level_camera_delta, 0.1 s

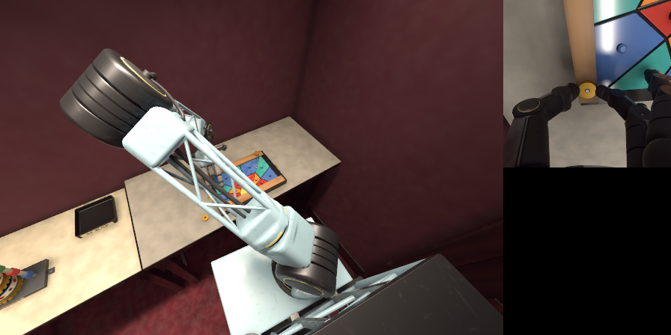R -212 789 594, -1 100 0, 38 0 -93, 23, tips 0 -24 176, 30 95 176, 0 23 178, -30 94 176. Base. Head -24 52. Camera 1705, 0 79 62, 100 0 0

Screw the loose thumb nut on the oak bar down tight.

R500496500500480500501t500500500i500500500m500500499r500500500 B500500500
